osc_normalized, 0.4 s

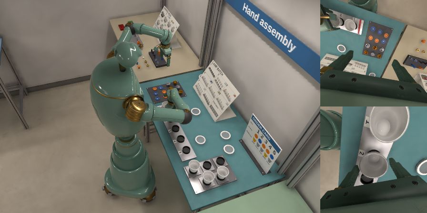R 359 3 84, -1 1 -100, 87 50 0, 85. L 402 282 373, 1 0 -100, -6 100 0, 110. Base. Camera -170 -1174 1547, 24 64 -73, 94 -33 2

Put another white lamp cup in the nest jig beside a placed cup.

[0.008, -0.020, 0.129, 0.000, 0.000, 0.000, -0.54, 0.000, 0.000, 0.000, 0.000, 0.000, 0.000, -1.00, 0.000, 0.000, 0.000]
